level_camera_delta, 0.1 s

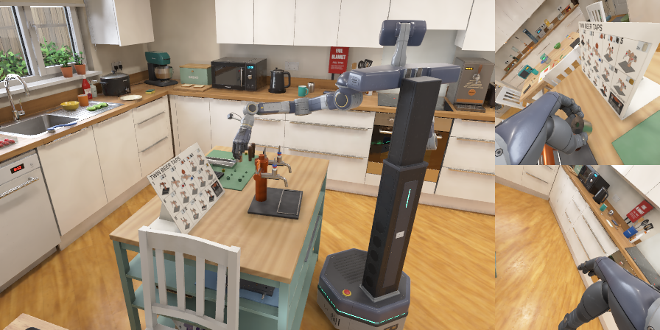R 950 621 1986, 0 100 0, -35 0 94, 96, tips 15 -12 123, 21 106 124, 4 106 125, -13 107 122, -28 104 102. L -45 663 1558, 0 100 0, 38 0 92, 25, tips 15 -26 124, 25 -66 125, 5 -67 125, -10 -42 56, -22 -41 51. Base. Camera 877, 0 42 91, 100 0 0

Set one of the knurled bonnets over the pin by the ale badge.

R500500500500500500500 L522458475500481499486t502479494i498511497m500510496r499499499l501501500 B500500500
